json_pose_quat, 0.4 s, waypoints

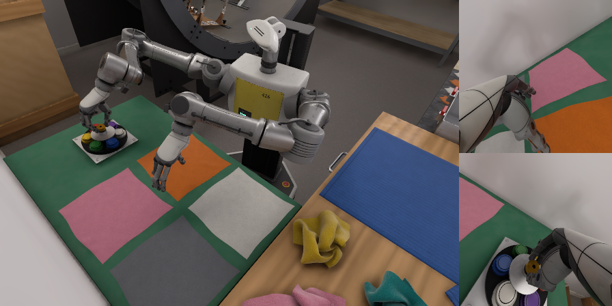R 584 -431 901, 0 1 -100, 93 -36 0, 23, tips 15 28 134, 26 67 135, 7 68 135, -11 46 60. L 623 -72 905, 0 0 -100, -100 0 0, 104, tips 9 10 133, 25 -112 135, 7 -113 135, -11 -113 131. Base. Camera 1041 351 1593, -62 -32 -71, -50 86 6
{"right": {"position": [0.584, -0.431, 0.901], "rotation": [0.001, -0.826, -0.564, -0.003], "gripper": 0.023, "thumb": [0.015, 0.028, 0.134], "index": [0.026, 0.067, 0.135], "middle": [0.007, 0.068, 0.135], "ring": [-0.011, 0.046, 0.060]}, "left": {"position": [0.623, -0.072, 0.905], "rotation": [0.000, -0.707, 0.707, 0.002], "gripper": 0.104, "thumb": [0.009, 0.010, 0.133], "index": [0.025, -0.112, 0.135], "middle": [0.007, -0.113, 0.135], "ring": [-0.011, -0.113, 0.131]}, "base": [0.000, 0.000, 0.000]}

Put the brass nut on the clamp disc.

{"right": {"position": [0.583, -0.431, 0.899], "rotation": [0.001, -0.933, -0.361, 0.001], "gripper": 0.009, "thumb": [0.013, 0.046, 0.128], "index": [0.024, 0.056, 0.131], "middle": [0.006, 0.058, 0.132]}, "left": {"rotation": [0.000, -0.707, 0.707, 0.001]}}
